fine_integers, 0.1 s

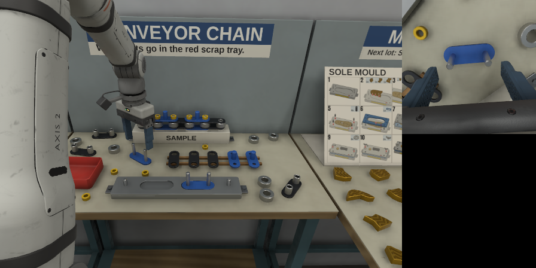R 561 -4 68, 0 0 -100, 61 80 0, 81. Camera -73 -183 457, 87 -1 -50, 0 -100 2
56075,-432,6803,-10035,-29730,55,8115

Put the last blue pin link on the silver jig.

56023,-393,6393,-10035,-29779,11,8115
